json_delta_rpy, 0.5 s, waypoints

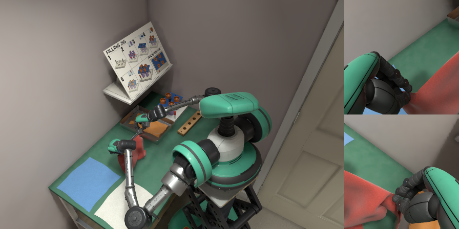R 503 185 151, 4 12 -99, 90 42 8, 0, tips 16 49 120, 24 53 125, 5 53 124, -10 43 56, -22 42 51. L 437 357 156, 10 -8 -99, -96 -27 -8, 0, tips 14 -33 123, 23 -44 124, 4 -43 120, -10 -43 56, -22 -42 51. Base. Camera -395 659 1273, 56 -44 -70, -61 -79 1

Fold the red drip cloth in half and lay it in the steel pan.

{"right": {"position": {"x": 48.2, "y": 13.3, "z": -30.0}, "rotation": {"roll": 4.6, "pitch": -9.9, "yaw": 0.3}, "thumb": {"thumb_x": 1.8, "thumb_y": 16.1, "thumb_z": -9.0}, "index": {"index_x": -3.1, "index_y": -10.9, "index_z": -5.1}, "middle": {"middle_x": 0.4, "middle_y": -10.4, "middle_z": -5.9}, "ring": {"ring_x": -0.1, "ring_y": 0.2, "ring_z": -0.3}, "little": {"little_x": 0.4, "little_y": -0.2, "little_z": 0.5}}, "left": {"position": {"x": 48.2, "y": 13.3, "z": -40.0}, "rotation": {"roll": 2.8, "pitch": -11.0, "yaw": -1.0}, "thumb": {"thumb_x": 3.3, "thumb_y": -23.4, "thumb_z": -9.8}, "index": {"index_x": -4.1, "index_y": 10.3, "index_z": -5.5}, "middle": {"middle_x": 0.8, "middle_y": 3.5, "middle_z": -1.9}, "ring": {"ring_x": -0.2, "ring_y": -0.3, "ring_z": -0.3}, "little": {"little_x": 0.7, "little_y": 0.8, "little_z": 0.3}}}
